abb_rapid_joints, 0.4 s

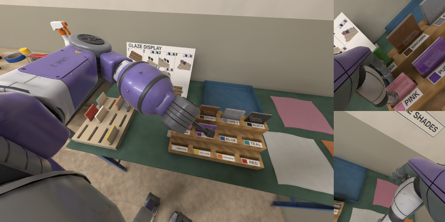R joints 132 52 -57 88 -102 108 -149, 502 -288 541, 0 0 -100, 100 0 0, 96, tips 15 -12 123, 21 106 124, 4 106 125, -13 107 122. L joints 105 38 -106 137 36 -97 108, 397 90 143, 2 7 -100, -99 -11 -3, 17, tips 15 -31 125, 21 -63 126, 4 -63 126, -13 -63 121. Torso joints 463. Base. Head 28 52. Camera 138 35 543, 54 29 -79, 47 -88 0
T_ROB_R: MoveAbsJ [132.0,51.6,-57.1,87.9,-101.9,108.4,-148.6], vmax, fine, tool0;
T_ROB_R: g_MoveTo 96.0;
T_ROB_R: Set_thumb [14.9,-12.0,123.1];
T_ROB_R: Set_index [21.1,105.6,124.2];
T_ROB_R: Set_middle [3.9,106.3,125.3];
T_ROB_R: Set_ring [-12.6,106.7,121.6];
T_ROB_L: MoveAbsJ [105.4,37.7,-105.7,136.9,36.0,-96.7,107.5], vmax, fine, tool0;
T_ROB_L: g_MoveTo 16.6;
T_ROB_L: Set_thumb [15.4,-30.9,124.6];
T_ROB_L: Set_index [21.0,-62.6,125.7];
T_ROB_L: Set_middle [4.3,-62.5,125.8];
T_ROB_L: Set_ring [-12.7,-62.6,121.2];
Set_torso [463.1];
Set_base [0.0,0.0,0.0];
Set_head [27.9,52.0];

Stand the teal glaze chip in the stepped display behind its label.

T_ROB_L: MoveAbsJ [113.5,39.5,-98.2,138.3,50.3,-99.6,102.1], vmax, fine, tool0;
T_ROB_L: g_MoveTo 16.4;
T_ROB_L: Set_thumb [15.4,-30.8,124.6];
T_ROB_L: Set_index [21.0,-62.8,125.7];
T_ROB_L: Set_middle [4.3,-63.1,125.7];
T_ROB_L: Set_ring [-12.7,-63.6,121.2];
Set_base [0.1,0.0,0.0];
Set_head [27.8,52.0];
